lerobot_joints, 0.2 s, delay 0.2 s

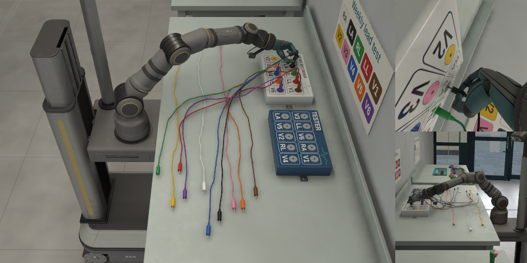R joints -12 38 22 69 -85 36 14, 687 180 921, 62 -61 -49, 71 70 3, 1, tips 14 29 90, 15 48 92, 5 37 53. Torso joints 358. Base. Camera 333 -1155 1917, -1 69 -72, 100 1 -1
{"j1.pos": -12.3, "j2.pos": 37.7, "j3.pos": 21.9, "j4.pos": 68.9, "j5.pos": -85.2, "j6.pos": 36.4, "j7.pos": 13.9, "grip.pos": 2, "thumb_x.pos": 14.0, "thumb_y.pos": 28.8, "thumb_z.pos": 90.2, "index_x.pos": 15.4, "index_y.pos": 47.8, "index_z.pos": 91.7, "middle_x.pos": 5.4, "middle_y.pos": 37.5, "middle_z.pos": 53.2, "t1.pos": 357.9, "forward.pos": 0.0, "left.pos": 0.0, "turn_left.pos": 0.0}

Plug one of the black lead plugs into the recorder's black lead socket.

{"j1.pos": -12.7, "j2.pos": 38.2, "j3.pos": 21.0, "j4.pos": 69.8, "j5.pos": -86.8, "j6.pos": 35.9, "j7.pos": 16.2, "grip.pos": 0, "thumb_x.pos": 16.9, "thumb_y.pos": 49.8, "thumb_z.pos": 76.2, "index_x.pos": 20.3, "index_y.pos": 27.8, "index_z.pos": 76.4, "middle_x.pos": 5.4, "middle_y.pos": 37.0, "middle_z.pos": 53.4, "t1.pos": 357.7, "forward.pos": 0.1, "left.pos": 0.1, "turn_left.pos": 0.0}
